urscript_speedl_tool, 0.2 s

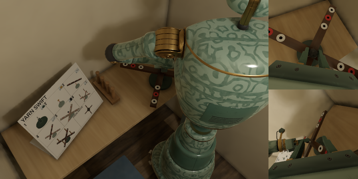R 345 1095 988, -75 23 62, 58 68 45, 62. L 174 1129 1014, 1 85 52, 100 -1 0, 30. Base. Camera 1261, 0 80 60, 100 0 0

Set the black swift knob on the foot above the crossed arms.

speedl(in_tool([0.000, 0.000, 0.000, 0.00, 0.00, 0.00]), a=5) # right
rq_move(112) # right
speedl(in_tool([-0.001, 0.000, 0.005, 0.00, 0.00, 0.00]), a=5) # left
rq_move(255) # left
set_base([0.000, 0.000, 0.00])
